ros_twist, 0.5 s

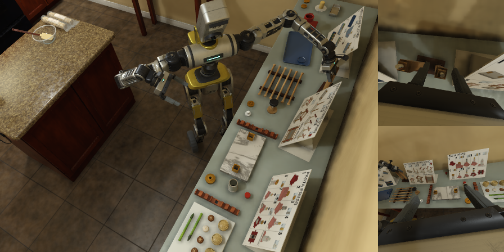R 376 -251 514, 50 72 -49, 82 -58 -2, 110. L 317 687 186, 34 24 -91, 58 -81 0, 55. Base. Camera 1228 -360 1572, -53 7 -84, 28 95 -10

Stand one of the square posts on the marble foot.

right_twist: {linear: {x: 0.000, y: 0.000, z: 0.000}, angular: {x: 0.00, y: 0.00, z: 0.00}}
right_gripper: {position: 0.110}
left_twist: {linear: {x: 0.006, y: 0.005, z: -0.063}, angular: {x: 0.00, y: 0.00, z: 0.00}}
left_gripper: {position: 0.055}
cmd_vel: {linear: {x: 0.000, y: 0.000}, angular: {z: 0.000}}
